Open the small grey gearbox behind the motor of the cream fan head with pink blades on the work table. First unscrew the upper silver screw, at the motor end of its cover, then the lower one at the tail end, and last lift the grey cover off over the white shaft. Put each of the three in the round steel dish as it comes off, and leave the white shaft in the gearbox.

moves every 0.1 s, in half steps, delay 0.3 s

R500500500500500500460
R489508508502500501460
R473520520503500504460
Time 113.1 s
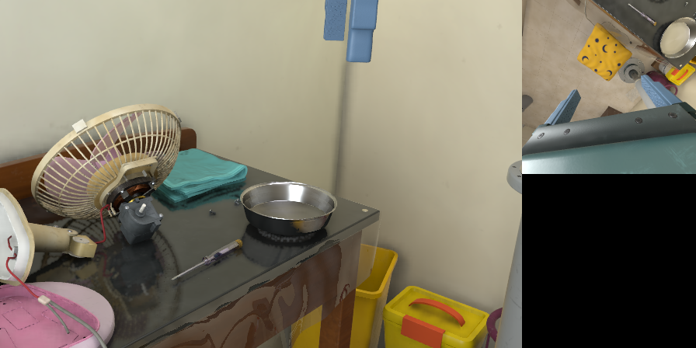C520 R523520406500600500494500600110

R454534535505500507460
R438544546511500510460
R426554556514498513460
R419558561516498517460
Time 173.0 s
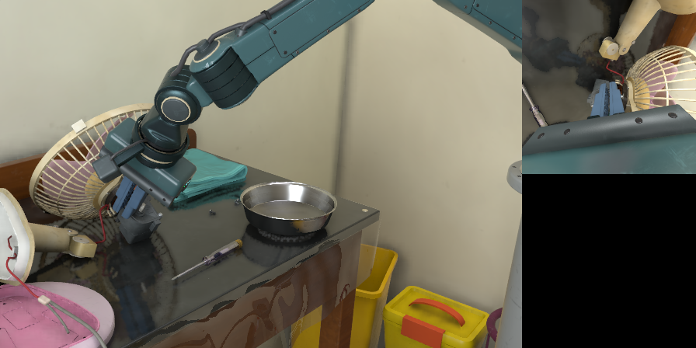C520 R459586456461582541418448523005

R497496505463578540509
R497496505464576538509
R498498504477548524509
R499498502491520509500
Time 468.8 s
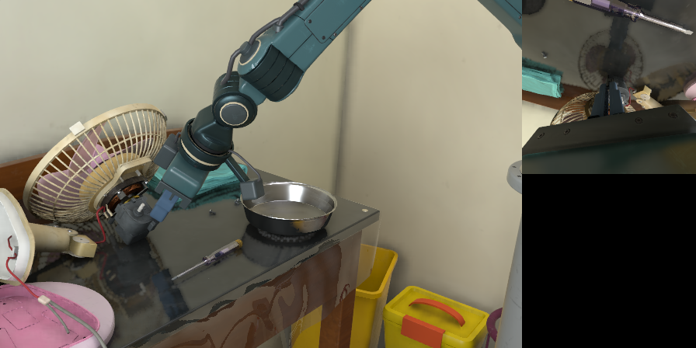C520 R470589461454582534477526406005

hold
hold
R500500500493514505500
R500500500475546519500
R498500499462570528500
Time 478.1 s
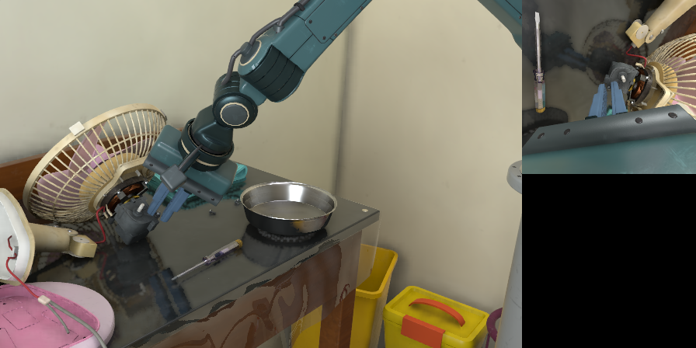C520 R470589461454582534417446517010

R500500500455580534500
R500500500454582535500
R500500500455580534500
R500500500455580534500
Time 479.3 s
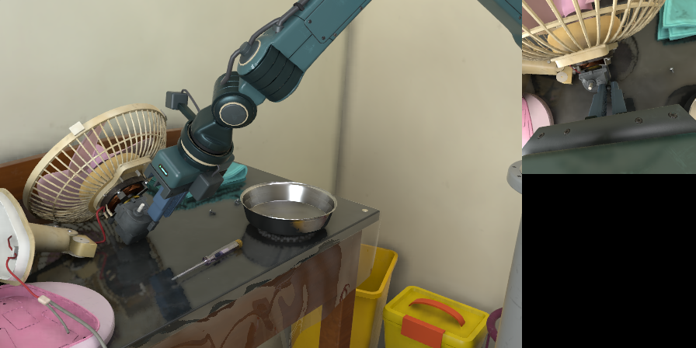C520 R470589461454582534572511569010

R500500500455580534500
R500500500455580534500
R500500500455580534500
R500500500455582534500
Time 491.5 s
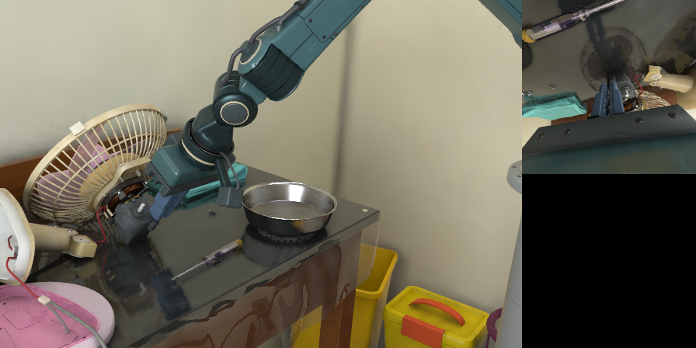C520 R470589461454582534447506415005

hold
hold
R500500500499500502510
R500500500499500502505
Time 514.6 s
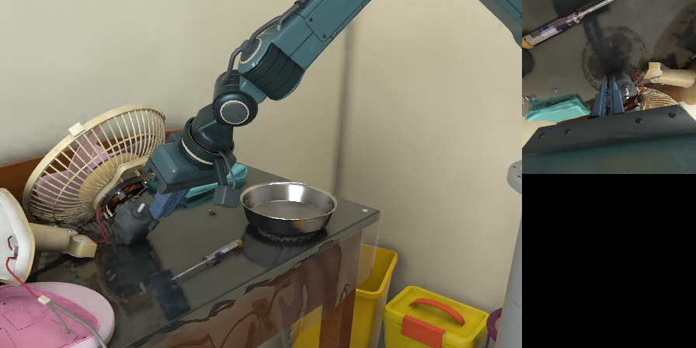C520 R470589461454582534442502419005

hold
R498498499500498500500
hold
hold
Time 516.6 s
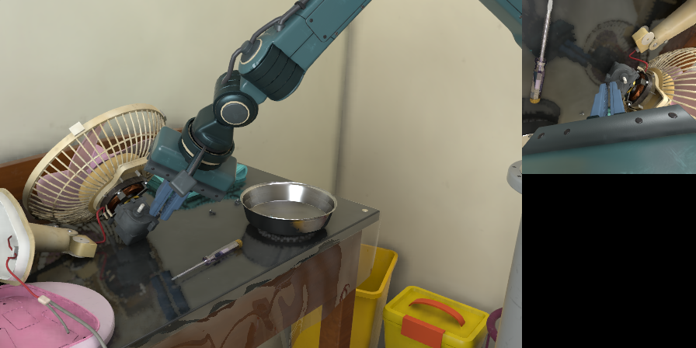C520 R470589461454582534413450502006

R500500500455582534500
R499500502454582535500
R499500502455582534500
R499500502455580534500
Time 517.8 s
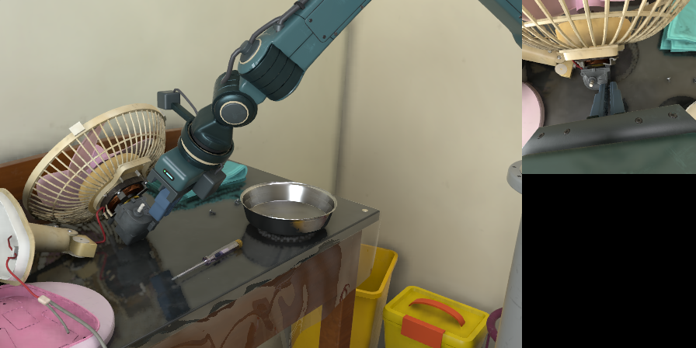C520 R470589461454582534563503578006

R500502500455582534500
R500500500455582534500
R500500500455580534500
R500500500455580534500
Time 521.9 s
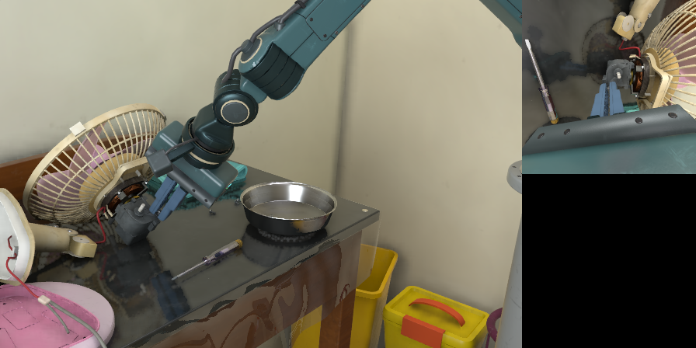C520 R470589461454582534415448510005

R500500500547418467500
R500500500547420467500
R500500500545420466500
R500500500546418465500
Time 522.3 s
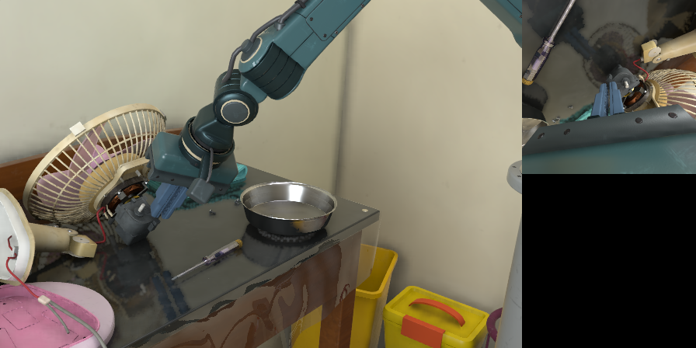C520 R470589461454582534419477446005

R499500502545418466500
R500500500535438475500
R500500500518468486500
hold
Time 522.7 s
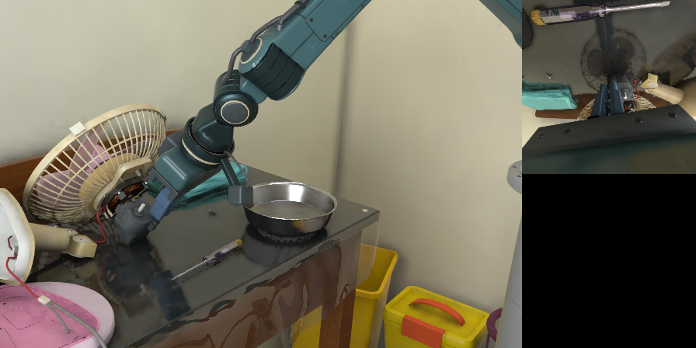C520 R470589461454582534463517409005

hold
R500498500
hold
R501496498
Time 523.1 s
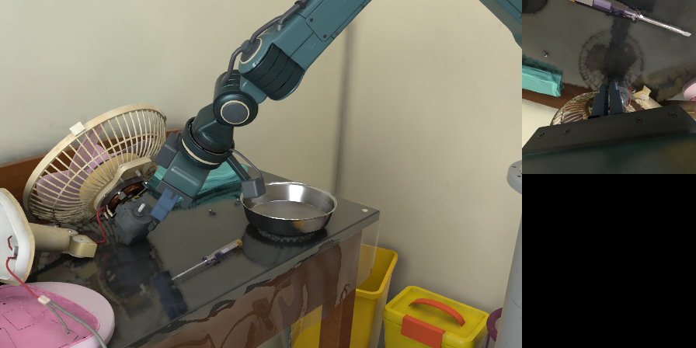C520 R471589461454582534477526406005

hold
hold
hold
hold
R503498499
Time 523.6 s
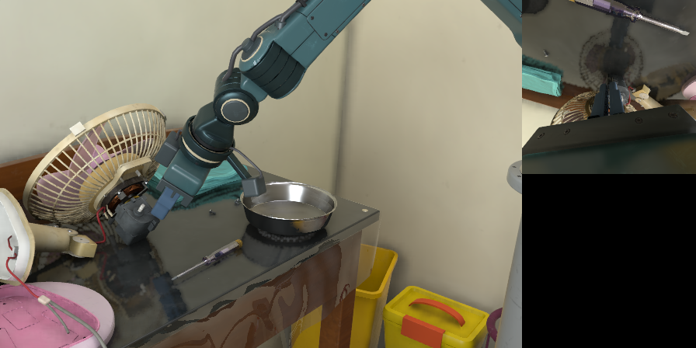C520 R471588461454582534477526406005

R503496499
R503496499
R503498499
hold
hold
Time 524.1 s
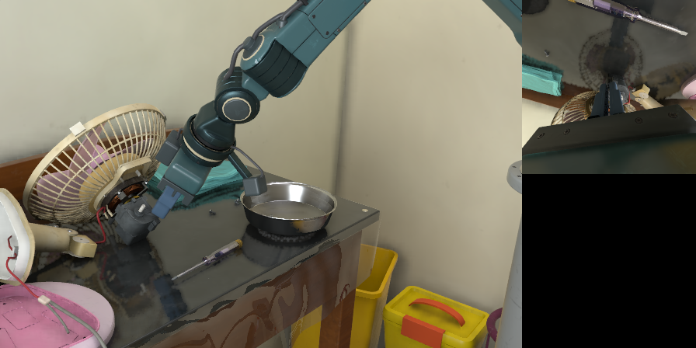C520 R471587460454582534477526406005

hold
R509486495
R520470492497502501500
R534460494488516503500
R545462504476534504500
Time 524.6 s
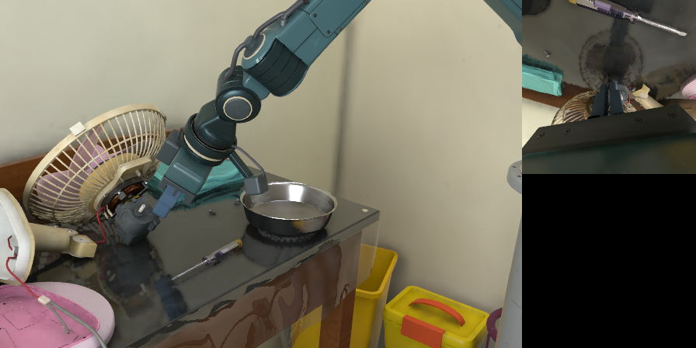C520 R472585460454582534477526406005

R548468515465550503500
R547478523461560503500
R545486526460566501500
R543492525461566499500
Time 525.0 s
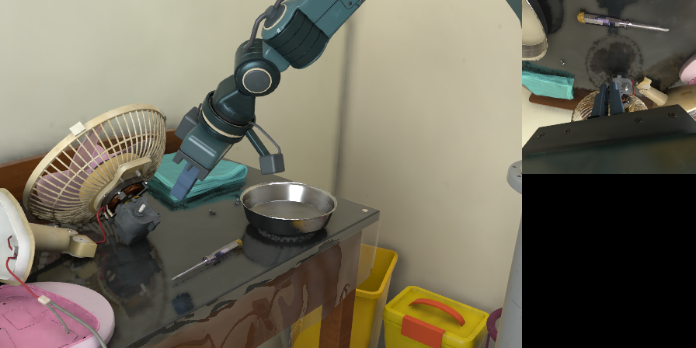C520 R480579460459586531457511410005

R539494525462568500500
R537496525467568500500
R536496526469570496500
R536496526470570492500
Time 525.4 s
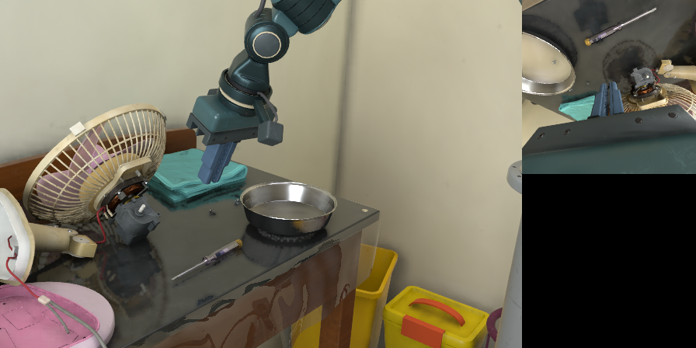C520 R489576466471593521420489441005

R535496528473572491500
R537498529476572490500
R539498530478572490500
R542500532479572488500
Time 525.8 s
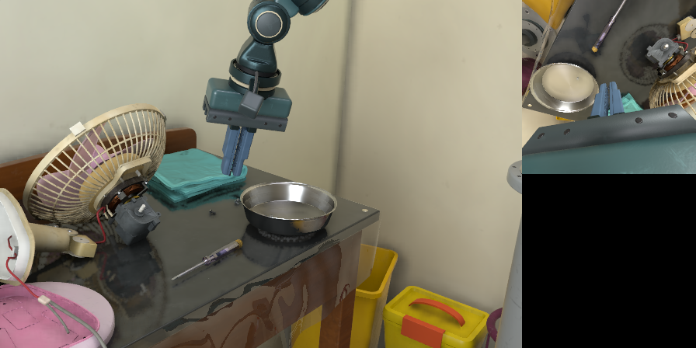C520 R498576472486598511401486498005

R541506531484566488500
R537516529487554489500
R524524518493534492500
R511526510497516496500
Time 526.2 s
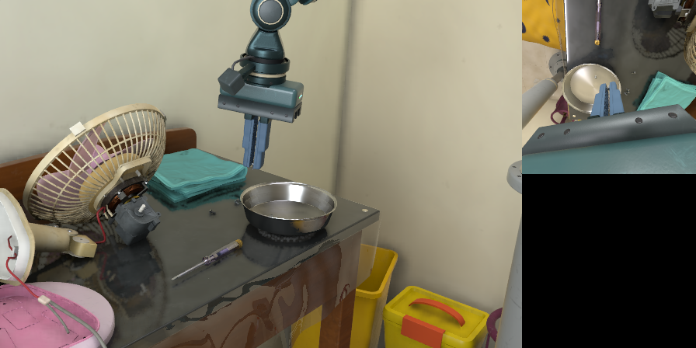C520 R505576478496600503409495542005

R503518504
hold
hold
R500500500
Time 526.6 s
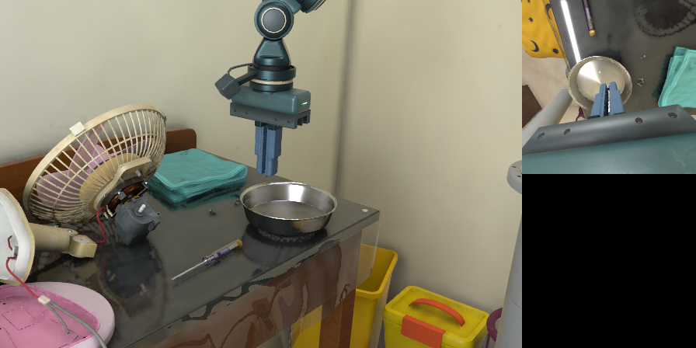C520 R509580481500600500417500556005

R500502500
R499518502
R499536502
R499554502
R499562502
R499552502
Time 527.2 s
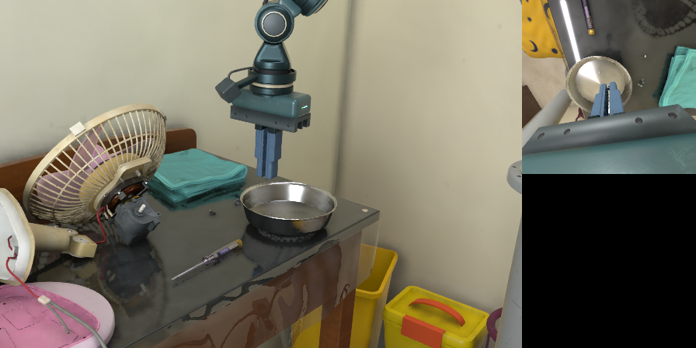C520 R509583481500600500417500556005

R500534500
R500518500
R500510500
hold
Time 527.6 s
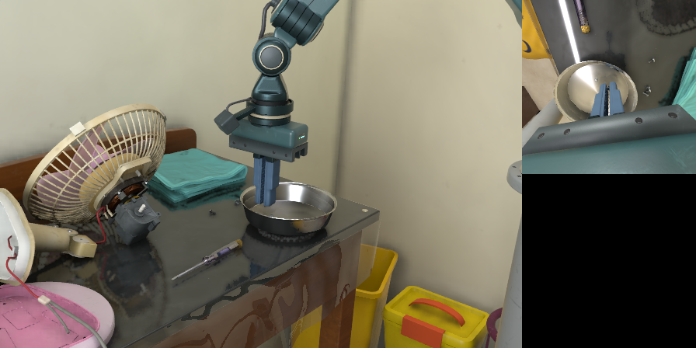C520 R508594481500600500417500556005

hold
R500500500
hold
R500500500500500500510
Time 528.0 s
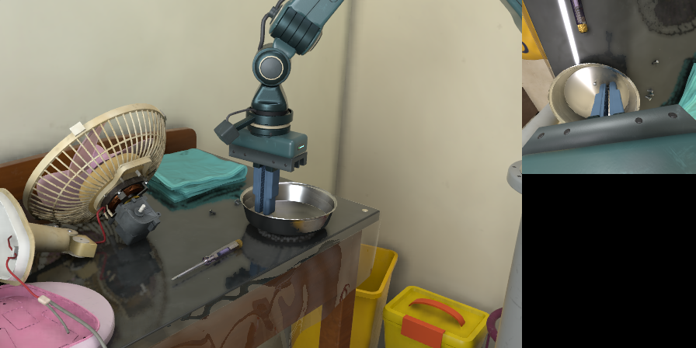C520 R509596481500600500417500556005

R500500500500500500509
hold
hold
hold
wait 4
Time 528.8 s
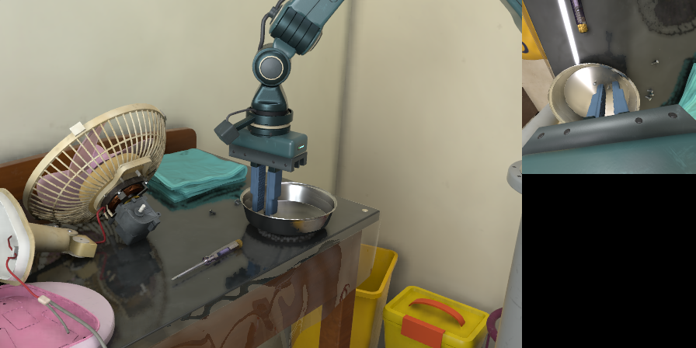C520 R509596481500600500417500556014

R500480500500500500538
R498458499500502500500
R495434497502516505500
R490424493506532510500
R479422483508548515500
R468430474507558521500
R459446465507564526500
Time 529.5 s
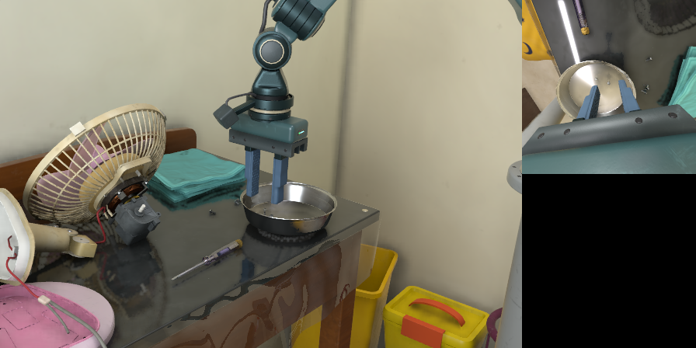C520 R508586481497600501421497562052

R453460459505566527500
R452476457502564528500
R450486456500564531500
R449494453498564532500
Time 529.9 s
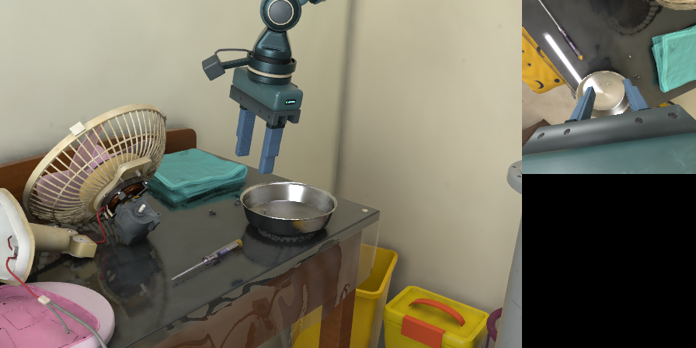C520 R501573475484598511455483588052

R448500455495562533500
R446504456493560537500
R440508453491560538500
R433518454488556539500
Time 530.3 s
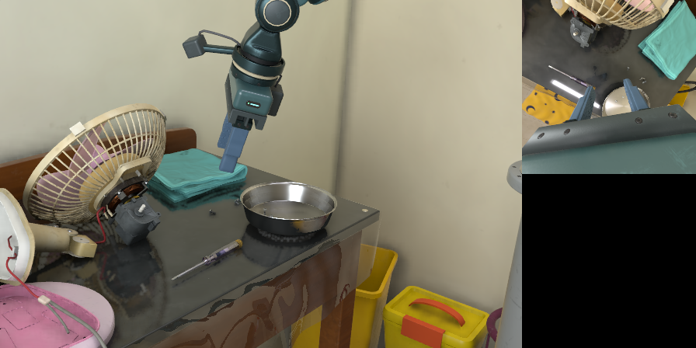C520 R490570466470593521503479598052

R428530461489552537500
R437542478491536527500
R454544498494516513500
R471536508
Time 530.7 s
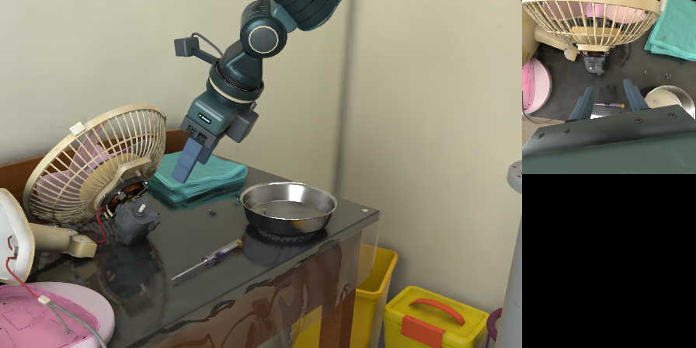C520 R475574455456584532551495586052

R485524508
R494512504
R496508503
hold
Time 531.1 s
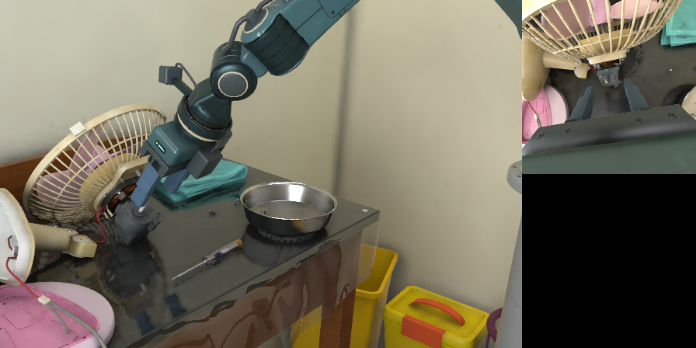C520 R468581456453582533558500582052

hold
hold
R496508505
R491516509500498500500
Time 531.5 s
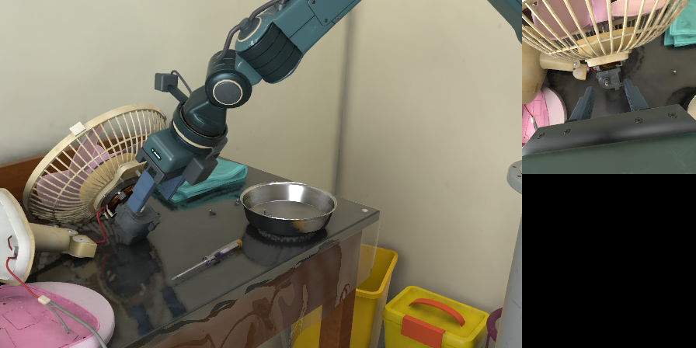C520 R468582456453582533558500582052

R489520510
R489518508
R491514505
R496508503
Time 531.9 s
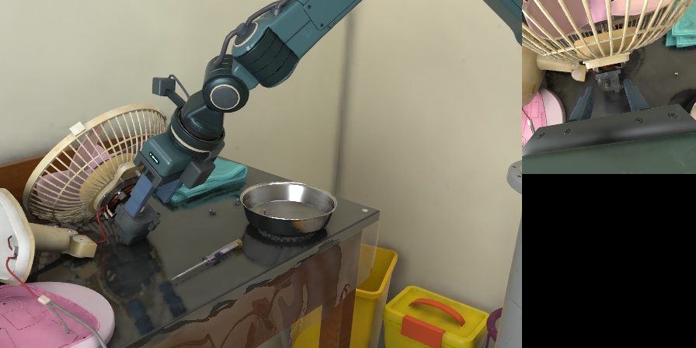C520 R466585457453582532557500582052

R497504501
hold
R500500500
hold
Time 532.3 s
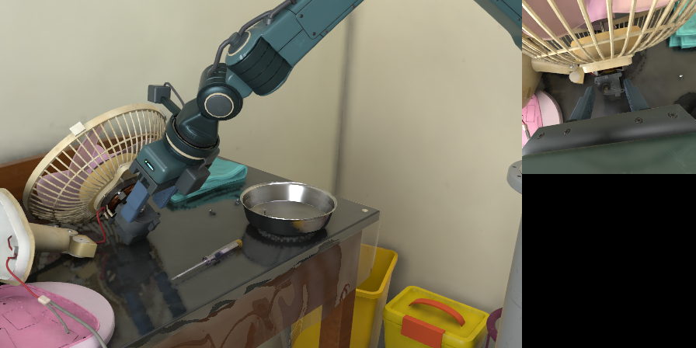C520 R465587458453582532557500582052

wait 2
R497504501
R494506504500502500500
R493508505
hold
R499504502
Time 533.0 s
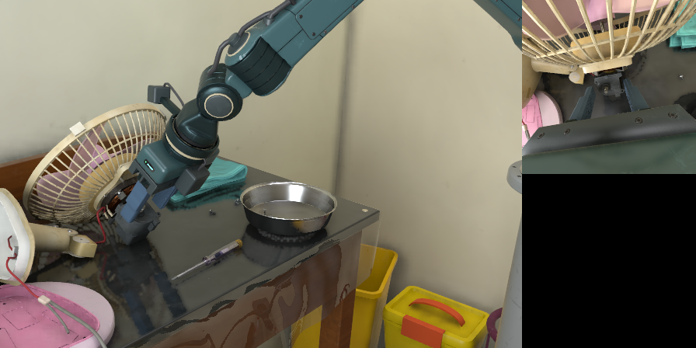C520 R465587458453582532557500582052

hold
hold
hold
R500500500500500500497
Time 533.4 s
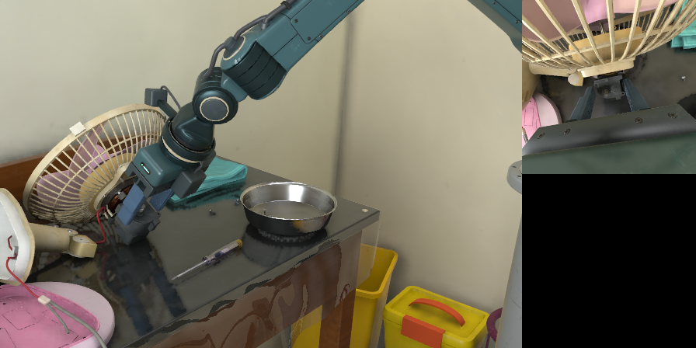C520 R464588459453582533558500582052

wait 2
R500500500500500500497
R500500500500500500497
R500500500500500500497
R500500500500500500497
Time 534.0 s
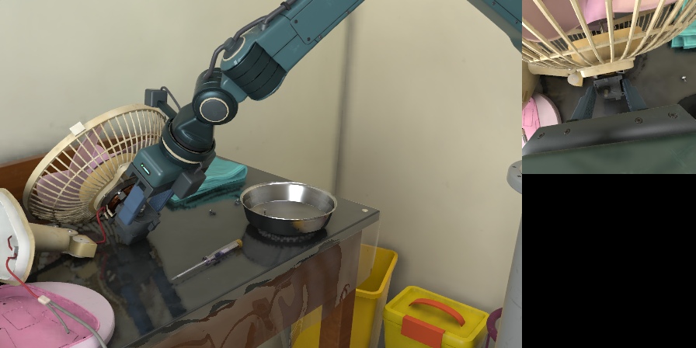C520 R464588459453582533558500582048

R500500500500500500497
R500500500500500500497
R500500500500500500497
hold
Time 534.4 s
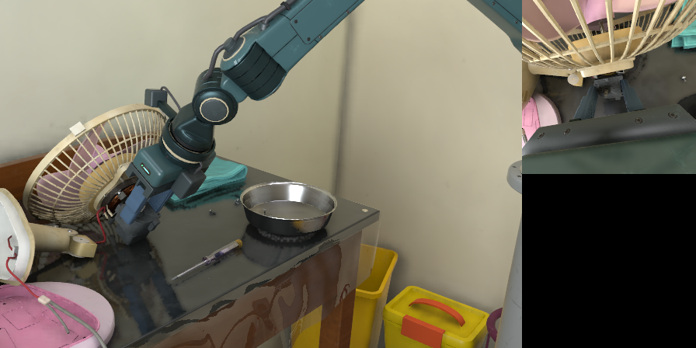C520 R464588459453582532558500582042

hold
hold
hold
hold
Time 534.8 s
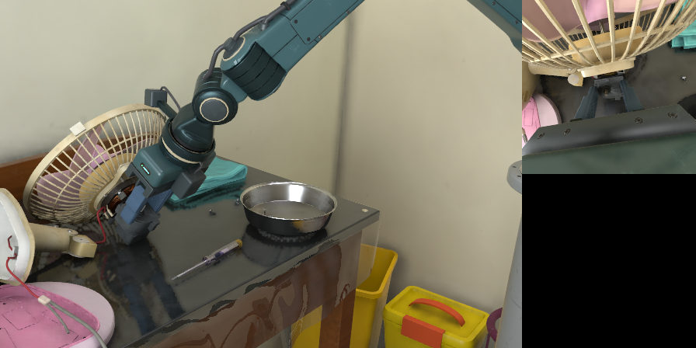C520 R464588459453582532558500582041

R503498499
R503496499
R504492497
R504492495
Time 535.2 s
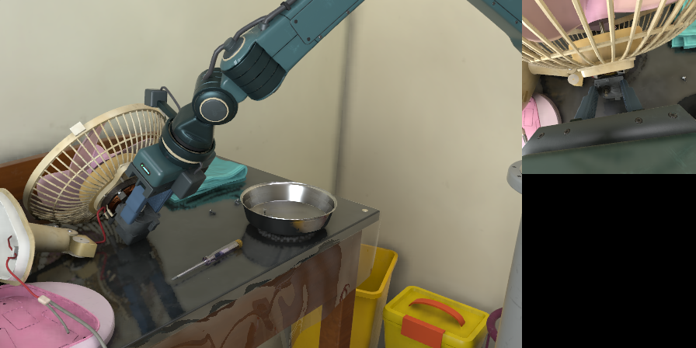C520 R464588459453582532558500582041

R505490494
R507488495
R506486496
R509486495
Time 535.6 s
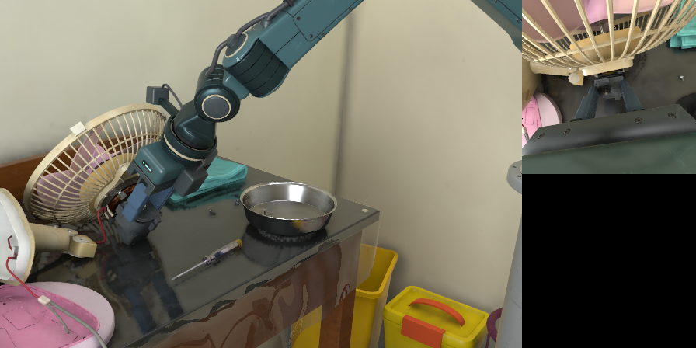C520 R465587458453582532557500582041

R509486495
R507486495
R504490497
hold
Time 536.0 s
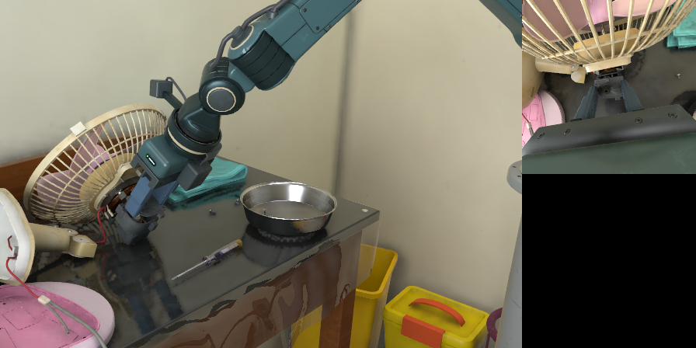C520 R467584457453582532557500582041

hold
hold
R509488495
R520474492
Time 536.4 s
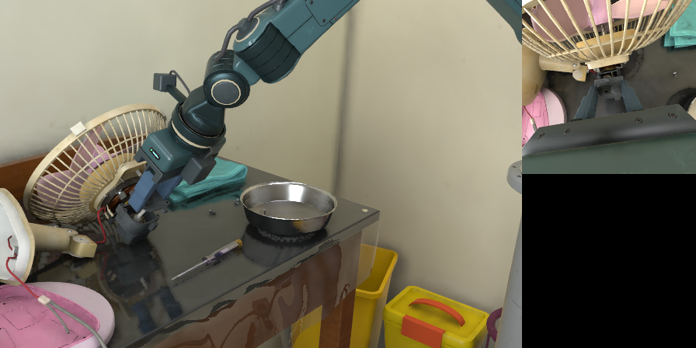C520 R467582457453582532557500582041

R539462497499500497500
R560462509495502493500
R576470526488504488500
R589482541483506481500
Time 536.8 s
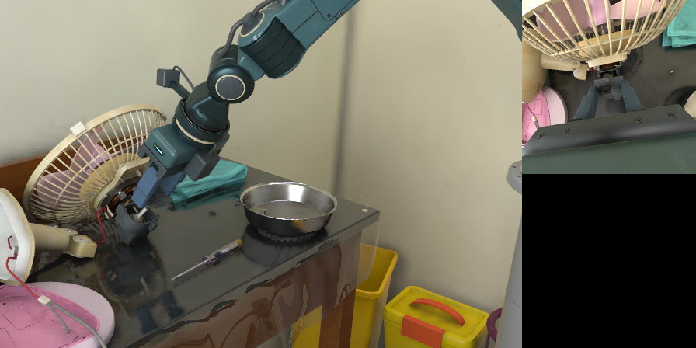C520 R472578456454583532558500582041

R593494552477508473500
R592500553475510470500
R589502554475510470500
R589504554475508470500
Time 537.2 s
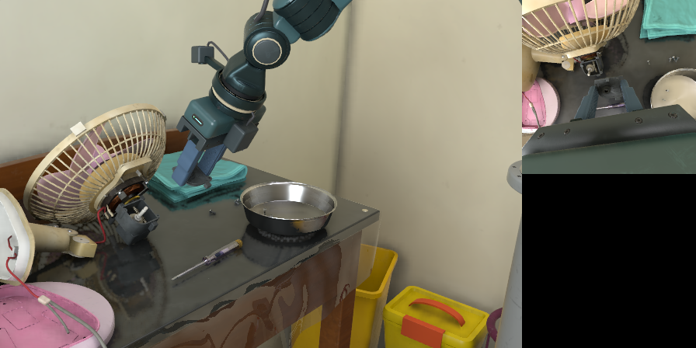C520 R487573462463589526560502580041

R589504559477508469500
R586506557480508473500
R573514546484508479500
R560524538488506483500
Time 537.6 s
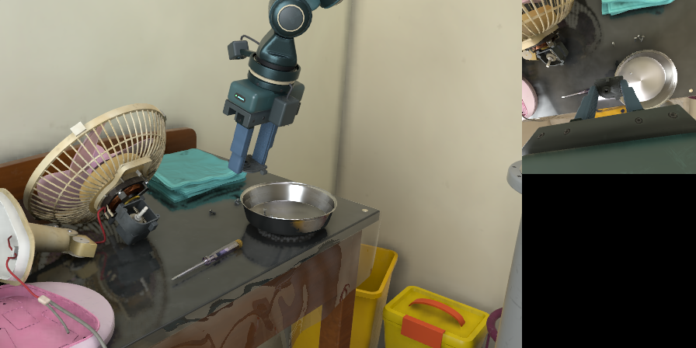C520 R506574473485598510566502575041

R533530523
R514528511
R503518504
hold
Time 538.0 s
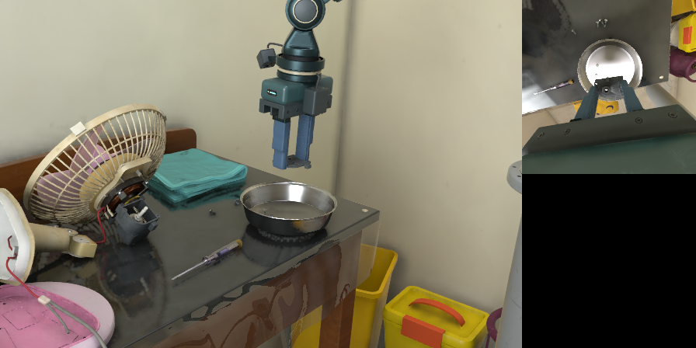C520 R520578483500600500569500572041

R500500500
hold
R501502498
R501518498
